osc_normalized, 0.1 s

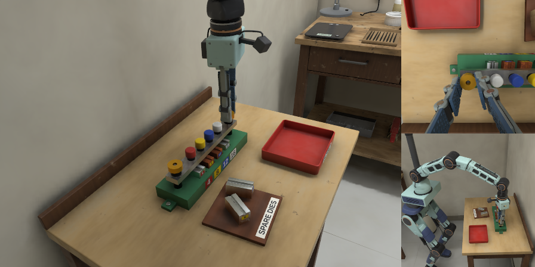R 679 -78 97, 0 0 -100, -55 83 0, 27. Base. Camera 200 350 465, 67 -48 -56, -62 -78 -7

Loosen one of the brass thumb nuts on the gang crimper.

[0.001, -0.001, -0.002, 0.004, 0.006, 0.352, 1.00, 0.000, 0.000, 0.000]
